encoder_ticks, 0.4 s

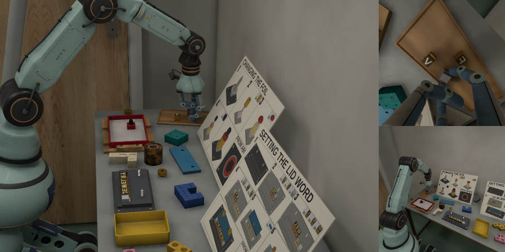R joints -15 24 89 -3 56 11, 502 137 32, 0 1 -100, 100 9 0, 36, tips 0 29 102, 22 13 147, -21 12 147. Torso joints 136. Base. Camera 182 -1805 901, 15 89 -42, 99 -16 1
1878,2320,3057,2017,2686,2170,36,0,29,102,22,13,147,-21,12,147,136,0,0,2048

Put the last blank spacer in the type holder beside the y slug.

1878,2321,3060,2016,2681,2170,33,0,28,101,17,10,147,-17,10,147,136,0,0,2048
